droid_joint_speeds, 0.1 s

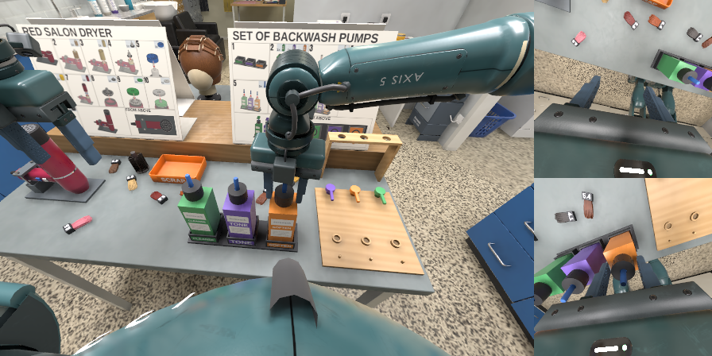R joints 111 16 -101 108 -73 80 -85, 365 -4 159, 1 -1 -100, -12 -99 1, 47. L joints 123 79 -95 119 -70 111 -133, 331 351 257, 1 0 -100, 6 -100 0, 76. Torso joints 344. Base. Head 5 46. Camera 109 7 465, 69 6 -72, 9 -100 0

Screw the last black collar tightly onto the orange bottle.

[-0.05, 0.00, 0.05, 0.02, -0.06, 0.03, -0.55, 0.82, 0.00, 0.01, 0.00, 0.00, 0.00, 0.00, -0.01, 0.30, 0.000, 0.000, 0.000, 0.00, 0.00, 0.00]
